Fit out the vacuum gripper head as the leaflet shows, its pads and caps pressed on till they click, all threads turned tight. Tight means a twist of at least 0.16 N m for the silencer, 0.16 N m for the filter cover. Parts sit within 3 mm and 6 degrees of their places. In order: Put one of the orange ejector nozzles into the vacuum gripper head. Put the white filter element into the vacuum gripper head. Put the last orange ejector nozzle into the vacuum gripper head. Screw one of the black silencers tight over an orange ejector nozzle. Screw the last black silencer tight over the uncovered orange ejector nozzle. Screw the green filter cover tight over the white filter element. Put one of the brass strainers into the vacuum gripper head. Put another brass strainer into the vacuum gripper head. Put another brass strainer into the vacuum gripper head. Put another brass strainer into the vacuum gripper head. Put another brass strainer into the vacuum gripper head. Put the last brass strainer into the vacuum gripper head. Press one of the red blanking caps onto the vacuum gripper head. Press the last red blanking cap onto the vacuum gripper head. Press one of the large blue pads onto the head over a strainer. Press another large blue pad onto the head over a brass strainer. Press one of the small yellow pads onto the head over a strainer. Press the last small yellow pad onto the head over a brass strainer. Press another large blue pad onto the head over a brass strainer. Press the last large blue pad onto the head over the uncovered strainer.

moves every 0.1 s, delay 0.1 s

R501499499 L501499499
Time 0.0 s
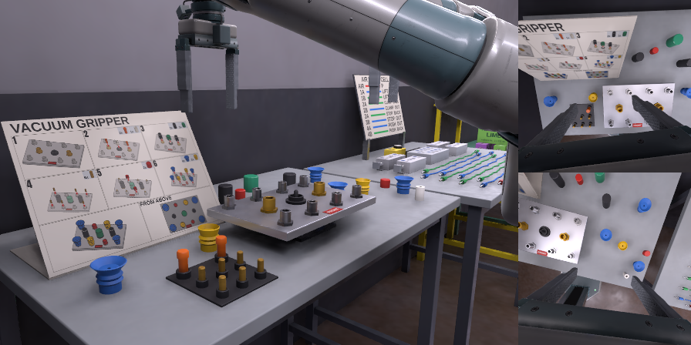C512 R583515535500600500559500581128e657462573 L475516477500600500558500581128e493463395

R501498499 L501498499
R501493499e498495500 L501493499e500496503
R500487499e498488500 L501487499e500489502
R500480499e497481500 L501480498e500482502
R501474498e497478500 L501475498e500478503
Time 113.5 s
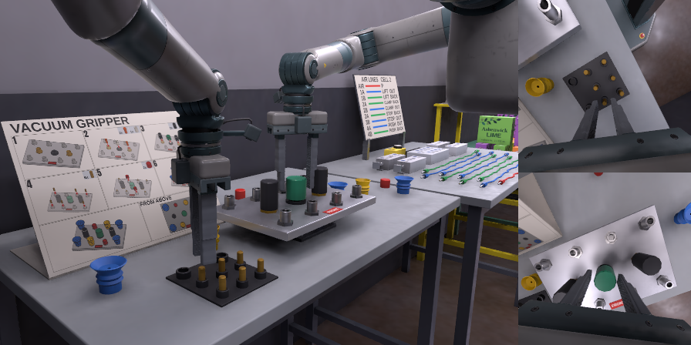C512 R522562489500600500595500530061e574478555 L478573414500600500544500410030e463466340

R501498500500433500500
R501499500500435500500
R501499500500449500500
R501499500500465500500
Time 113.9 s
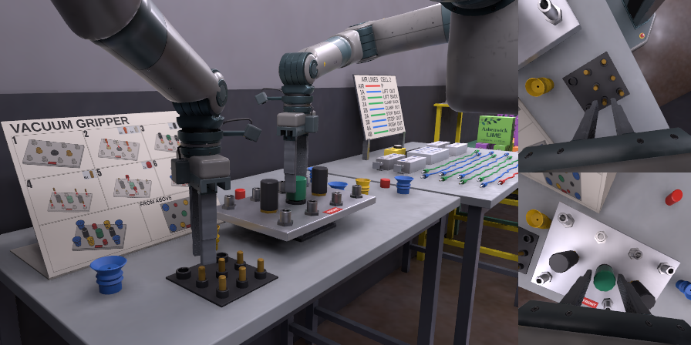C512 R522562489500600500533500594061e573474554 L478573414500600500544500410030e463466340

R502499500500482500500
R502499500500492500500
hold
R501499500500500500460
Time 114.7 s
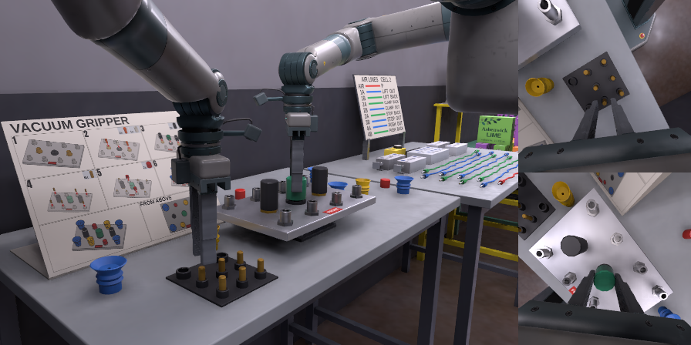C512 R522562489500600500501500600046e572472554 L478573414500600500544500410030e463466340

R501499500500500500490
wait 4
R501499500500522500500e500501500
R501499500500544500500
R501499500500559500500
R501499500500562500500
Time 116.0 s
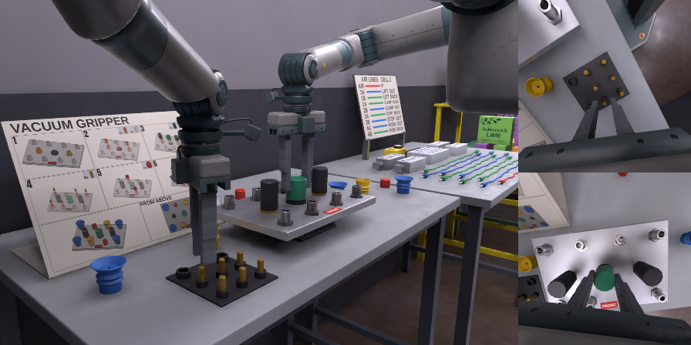C512 R522562489500600500590500544046e574477554 L478573414500600500544500410030e463466340

R501499500501563500500e502512499
R501499500501563500500
R500499500501563500500
R500499500501564500500
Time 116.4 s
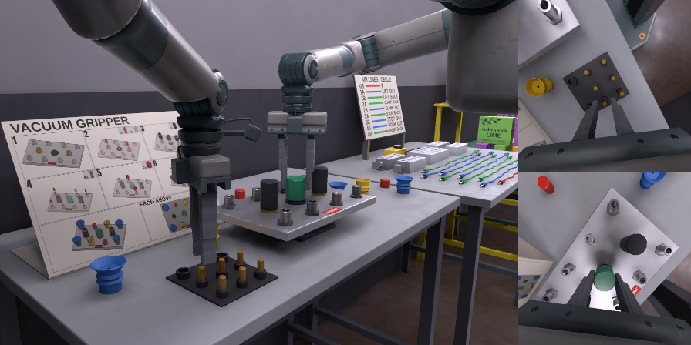C512 R522562489500600500595500468046e575482555 L478572414500600500544500410030e463466340

R500499500501564500500
R500499500501564501500
R500499500501563501500
R500499500501563501500e503514498
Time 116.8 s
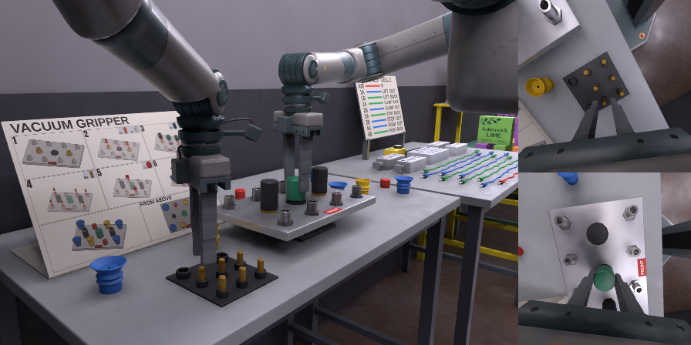C512 R522562489501600500544499410046e577488554 L478573414500600500544500410030e463466340

R500499500501563501500
R500499500501564500500
R500499501501564500500
R500499501501564500500
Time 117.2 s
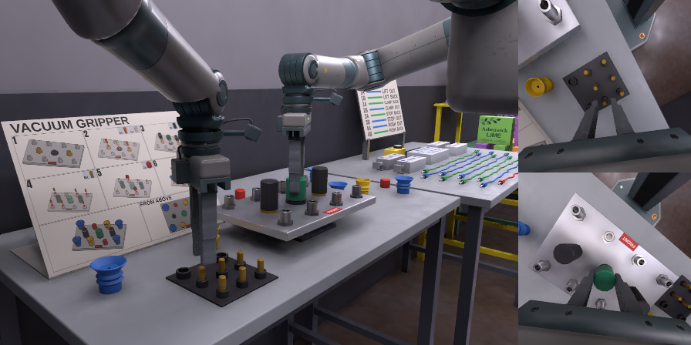C512 R522562489500600499477499403046e578493553 L478573414500600500544500410030e463466340

R500499501501563500500
R500499501501563500500
R500499501501563500500
R500499501501560499500
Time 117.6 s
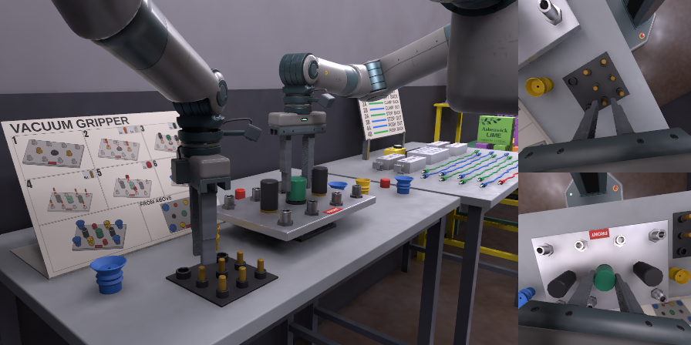C512 R522562489500600499411499455046e580500552 L478573414500600500544500410030e463466340

R500499501501542499500e500511494
hold
R501499501501507499500
hold
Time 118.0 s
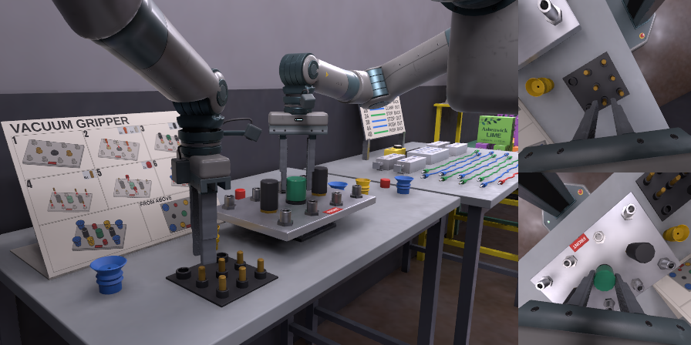C512 R522562489499600499400499500046e581505550 L479572414500600500544500410030e463466340

hold
hold
R501499501501499499515
hold
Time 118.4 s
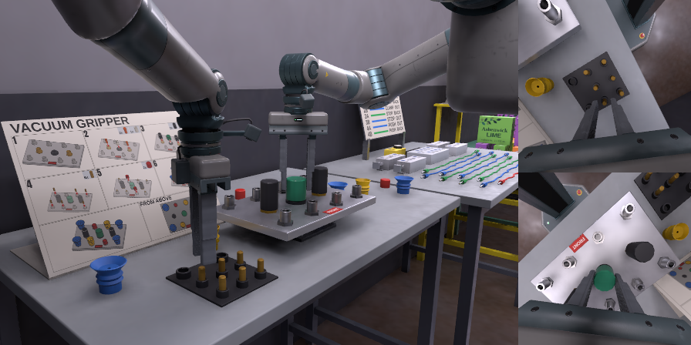C512 R522562489499600499400499502046e581505550 L478573414500600500544500410030e463466340

hold
hold
R502499500500496500500
R502499500500478500500
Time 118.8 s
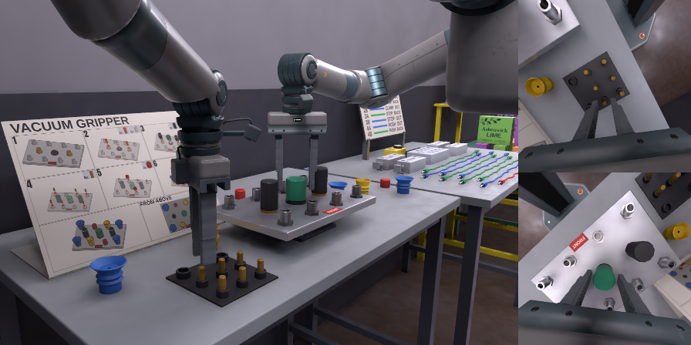C512 R522562489500600500400500501061e580505550 L478573414500600500544500410030e463466340

R501499500500458500500
R501499500500444500500
R501499500499438500500
R502499500499437500500
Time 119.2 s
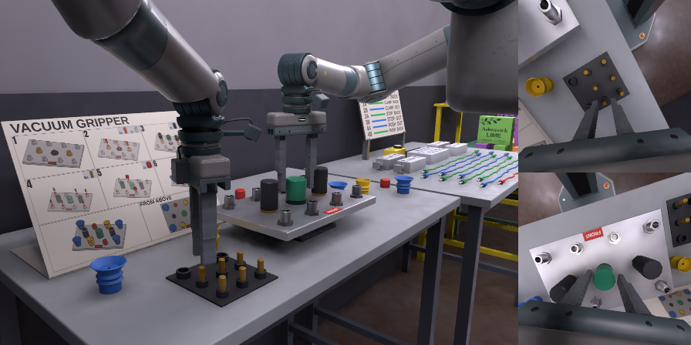C512 R522562489500600500412501452061e579501551 L478573414500600500544500410030e463466340

R502499500499437500500
R502499500500437500500
R501499500500437500500
R501499500499437500500e495480504
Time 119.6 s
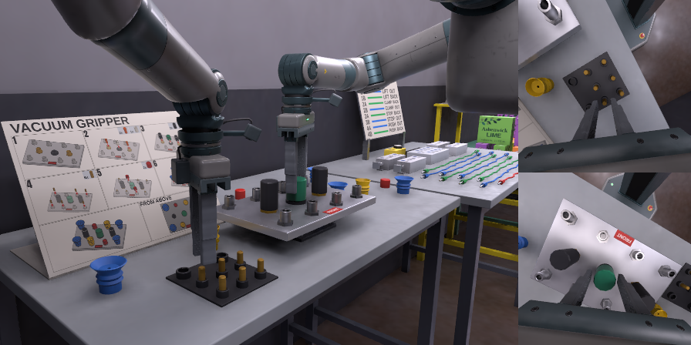C512 R522562489500600501472501404061e578495553 L478573414500600500544500410030e463466340

R501499500499437500500
R501499501499437500500
R502499500500437500500
R502499500500437500500
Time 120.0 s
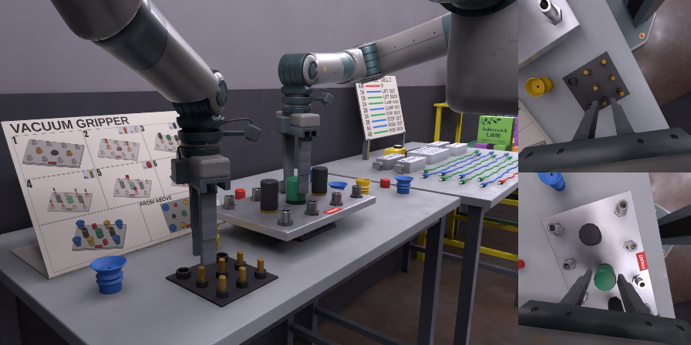C512 R522562489500600500548500412061e576488554 L478573414500600500544500410030e463467340

R501499500500437500500
R501499500499437500500
R501499500499437499500
R502498500500437500500
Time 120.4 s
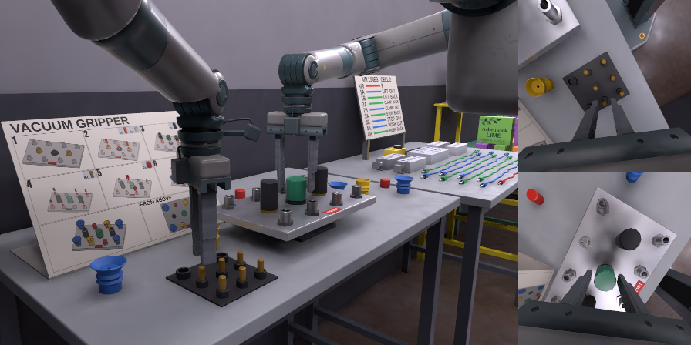C512 R522562489500600500596500471061e575483554 L478573414500600500544500410030e463466340

R502499500500436500500
R501499500500436500500
R501499499500437500500e494484498
R501499500500437500500
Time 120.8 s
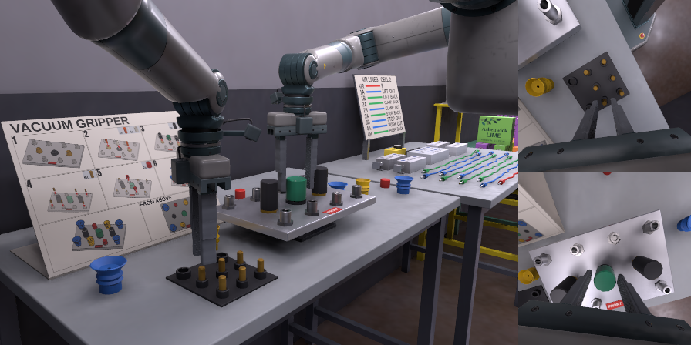C512 R522562489500600500592500539061e574478554 L478573414500600500544500410030e463466340

R501499500500437500500
R502499500500437499500
R502499500500440499500
R502499500500456500500
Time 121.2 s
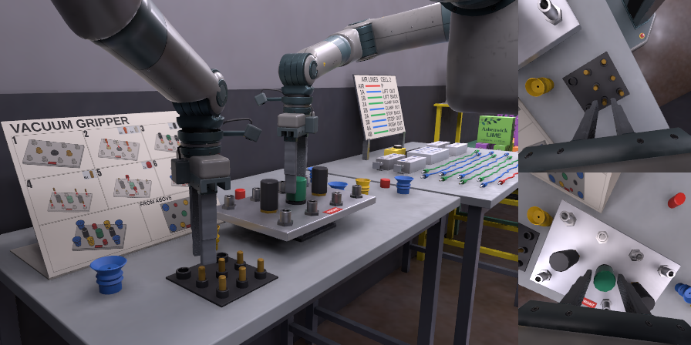C512 R522562489500600500530500596061e572473554 L478573414500600500544500410030e463466340

R501499500500475500500
R501499500500490500500
hold
hold
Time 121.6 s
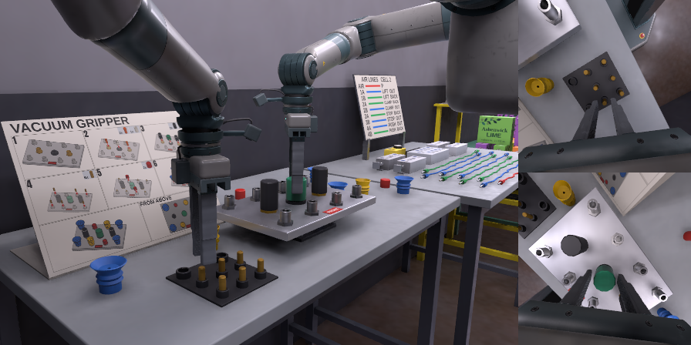C512 R522562489500600500499500600061e572471554 L478573414500600500544500410030e463466340

R502499500500500500460
R502499500500500500460
R502499500500500500460
R502499500500500500490
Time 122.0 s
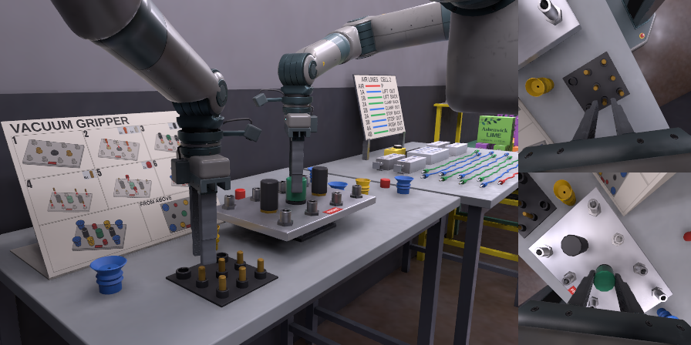C512 R522562489500600500498500600045e572471554 L478573414500600500544500410030e463466340

R502499500500500500490
R502499500500500500490
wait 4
R502499500500522500500
R502499500500544500500
R502499500500559501500
R502499500500563501500
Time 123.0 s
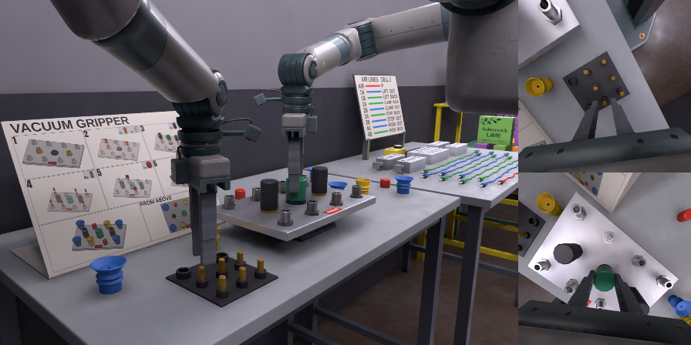C512 R522562489500600500521500598045e572472554 L478573414500600500544500410030e463466340

R502499500500563501500
R501499500500564501500e502512499
R501499499501564500500
R501499499501564500500
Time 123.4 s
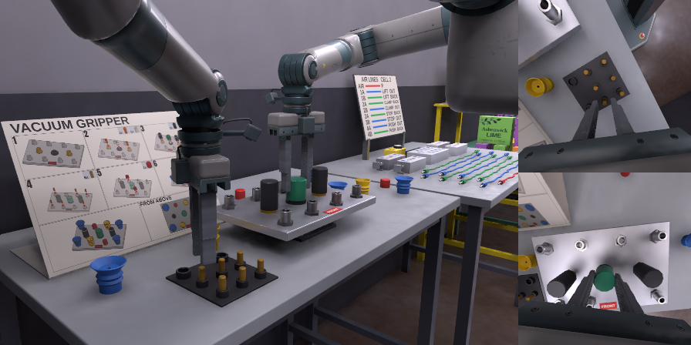C512 R522562489500600500589500546045e574477555 L478572414500600500544500410030e463466340

R501499499501563500500
R501499499501563500500
R501499499501564500500
R500499499501564501500
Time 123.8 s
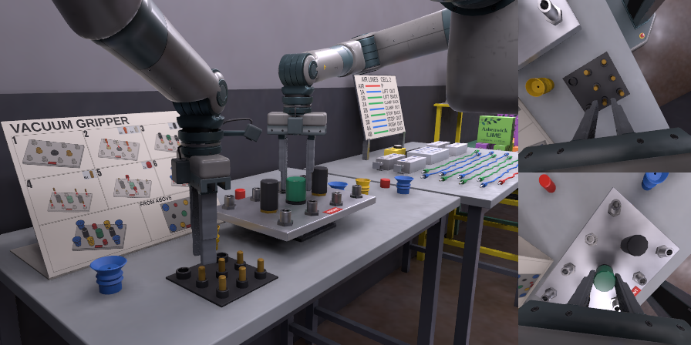C512 R522562489500600500598500479045e575482554 L478573414500600500544500410030e463466340

R500499499500564501500
R500499499500564501500e503514498
R500499500501564501500
R499499500501564501500
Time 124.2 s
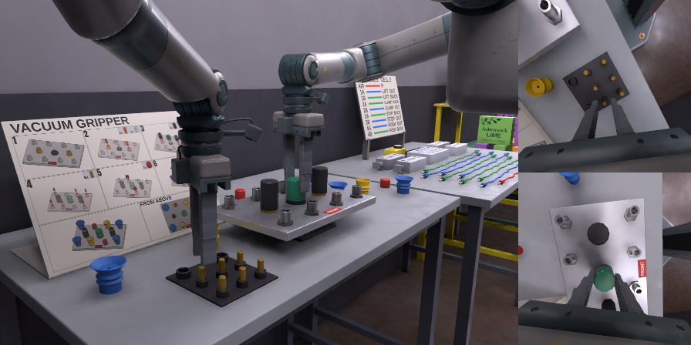C512 R522562489501600500546499411045e577487554 L479573414500600500544500410030e463466340

R499499500501564501500
R499499500501564500500
R499499501501564500500
R499499501501564500500
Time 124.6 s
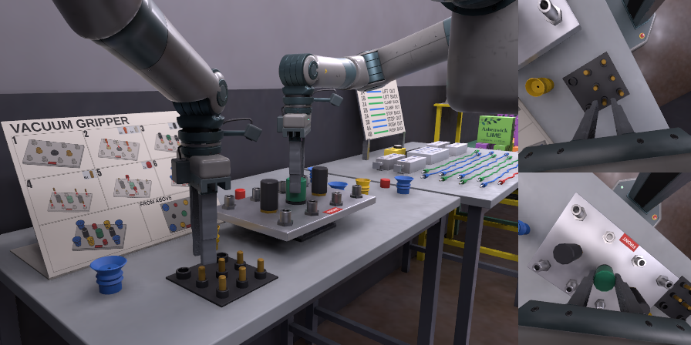C512 R522562489500600499469499405045e578493553 L479572414500600500544500410030e463466340

R499499501501564500500
R500499501501564500500e502516494
R500499501501564500500
R500499502501560499500
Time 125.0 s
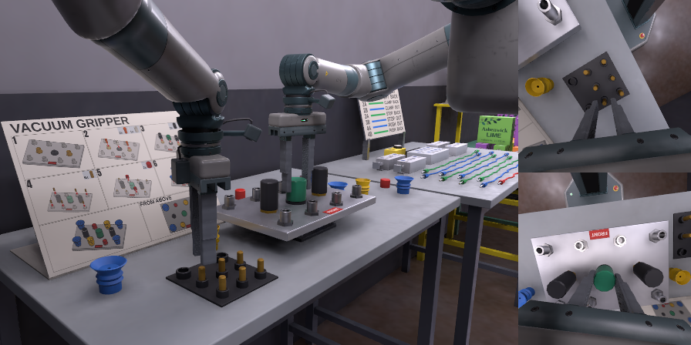C512 R522562489500600499411499455045e580500552 L478573414500600500544500410030e463466340

R500499502501542499500
hold
hold
hold
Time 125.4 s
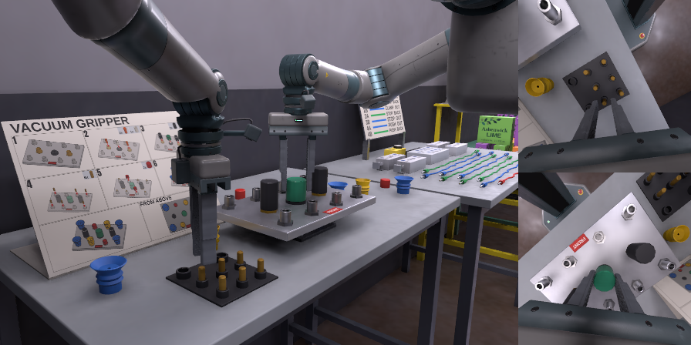C512 R522562489499600499400499500045e581505550 L479572414500600500544500410030e463466340

hold
R501499502501500499516
hold
hold
hold
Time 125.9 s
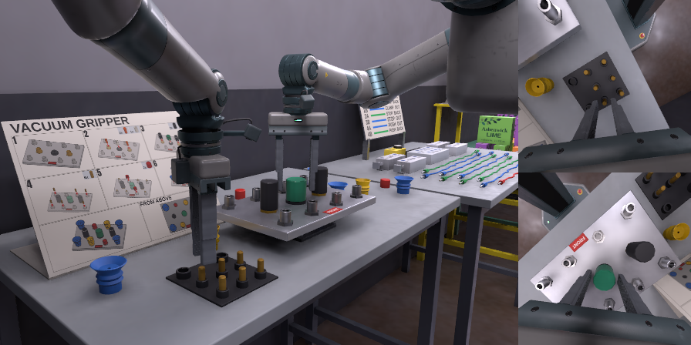C512 R522562489500600500400500501061e581505550 L478573414500600500544500410030e463466340

R502499499500496500500
R501499499500478500500
R501499500500457500500
R501499501500443500500
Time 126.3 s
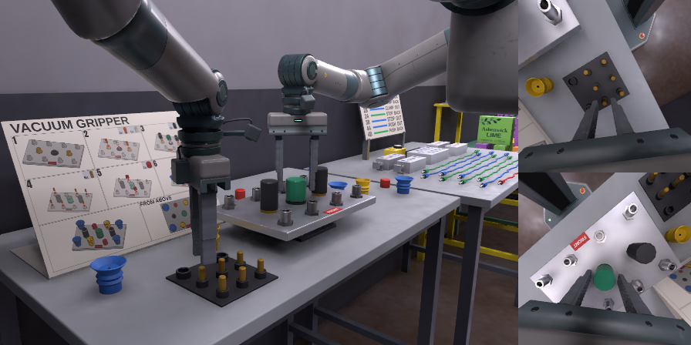C512 R522562489500600500400500492061e580504550 L478573414500600500544500410030e463466340

R501499500499437500500
R502499500499436500500
R502499500499436500500
R501499500500436500500
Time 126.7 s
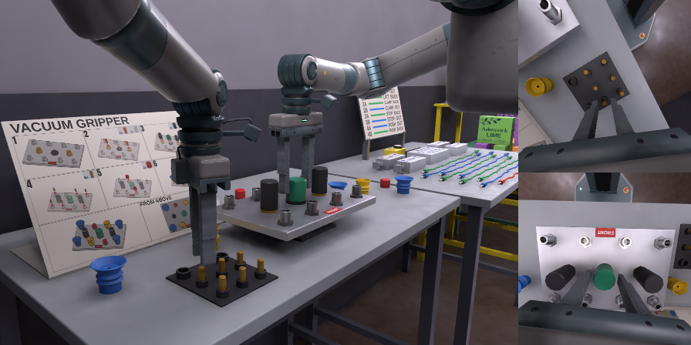C512 R522563489500600500424500434061e579498552 L478573414500600500544500410030e463466340

R501499500500436500500
R501499500499436500500e495480504
R502499500499436500500
R502499500499436500500
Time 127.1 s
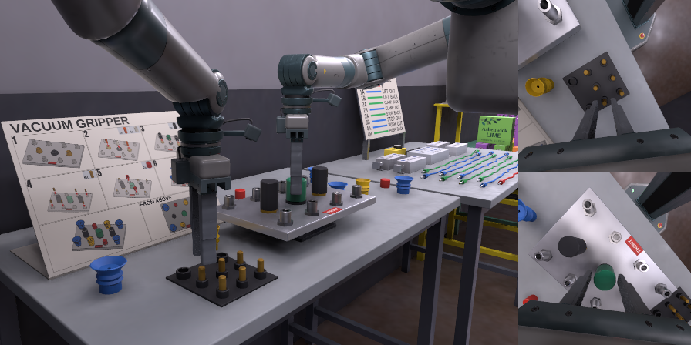C512 R522563489500600500504500400061e577491553 L478573414500600500544500410030e463466340

R502498500500436500500
R501499500500436500500
R501499500500436500500
R501499500499436500500
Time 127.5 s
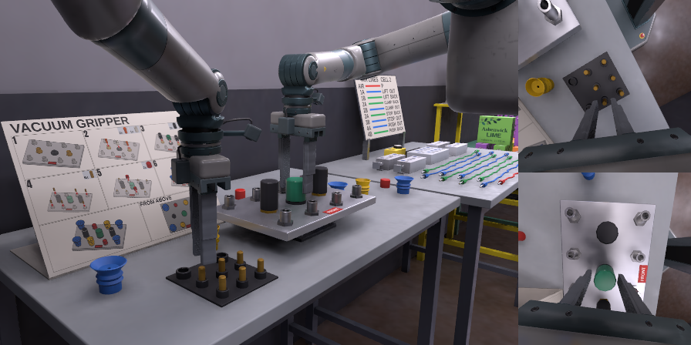C512 R522563489500600500567500425061e576485554 L478573414500600500544500410030e463466340

R501499500499436500500
R502499500499436500500
R502499500500436500500
R501498500500436500500e494484498
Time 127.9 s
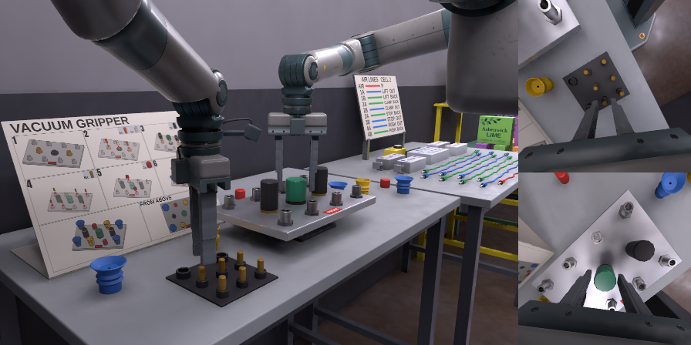C512 R522563489500600500600500505061e575480555 L478573414500600500544500410030e463466340

R501499500500436499500
R501499500500436500500
R502500500500436500500
R502499500500436500500
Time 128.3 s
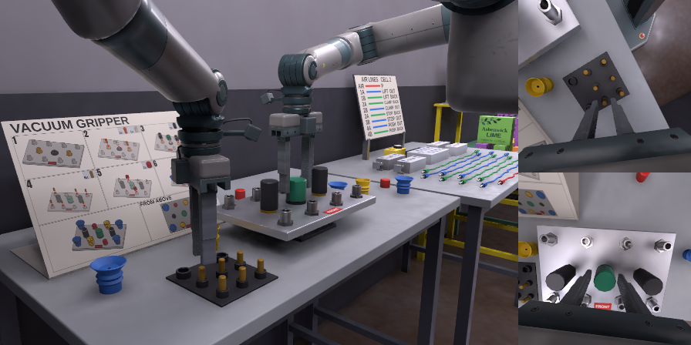C512 R522563489500600500566500575061e573475554 L478573414500600500544500410030e463466340

R502499500500439500500
R501499500500456500500
R501499500500475500500
R501499500500490500500
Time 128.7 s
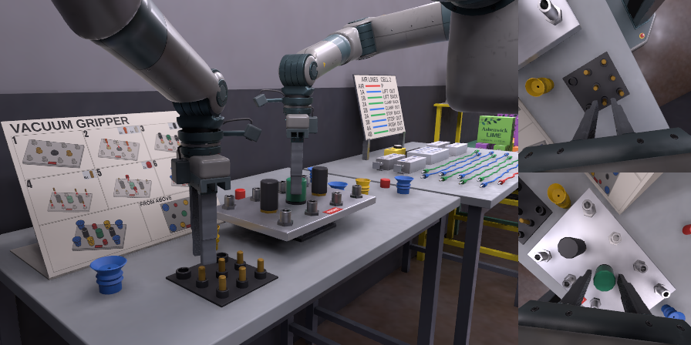C512 R522563489500600500500500600061e572472554 L478573414500600500544500410030e463466340

hold
hold
R502499500500500500492
hold
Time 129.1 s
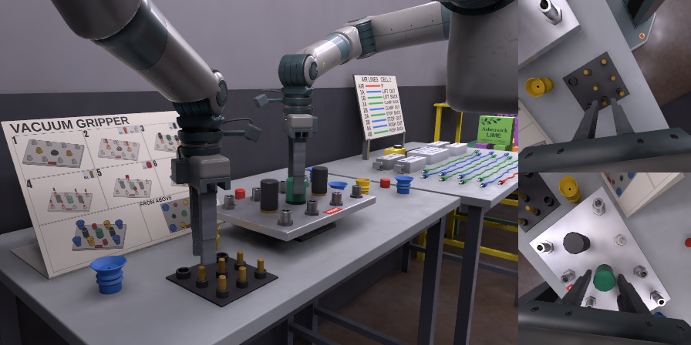C512 R522563489500600500491500600061e572471554 L478573414500600500544500410030e463466340

hold
R501499500500500500492
hold
R501499500500500500492
